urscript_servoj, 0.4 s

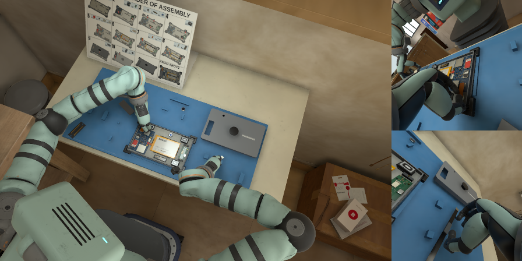R joints 99 70 -93 138 86 -109 148, 445 -203 31, 2 -9 -100, 94 -33 5, 14, tips 14 21 91, 15 59 92, 6 36 62. L joints 76 36 -48 71 147 -122 -43, 515 86 15, 0 0 -100, 70 71 0, 0, tips 15 -31 90, 15 -47 91, 5 -36 62. Torso joints 196. Base. Camera 197 -206 996, 35 10 -93, 36 -93 3
servoj([1.7301, 1.2130, -1.6250, 2.4045, 1.4981, -1.9036, 2.5838]) # right
rq_move(210) # right
set_thumb([0.014, 0.021, 0.091]) # right
set_index([0.015, 0.059, 0.092]) # right
set_middle([0.006, 0.036, 0.062]) # right
servoj([1.3254, 0.6211, -0.8367, 1.2365, 2.5707, -2.1245, -0.7476]) # left
rq_move(255) # left
set_thumb([0.015, -0.031, 0.090]) # left
set_index([0.015, -0.047, 0.091]) # left
set_middle([0.005, -0.036, 0.062]) # left
set_torso([0.196])
set_base([0.000, 0.000, 0.0000])

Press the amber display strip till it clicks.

servoj([1.7314, 1.2132, -1.6254, 2.4062, 1.4990, -1.9054, 2.5860]) # right
servoj([1.3206, 0.6354, -0.8359, 1.2675, 2.5751, -2.1175, -0.7335]) # left
set_thumb([0.015, -0.032, 0.091]) # left
set_index([0.015, -0.047, 0.092]) # left
set_middle([0.005, -0.036, 0.063]) # left
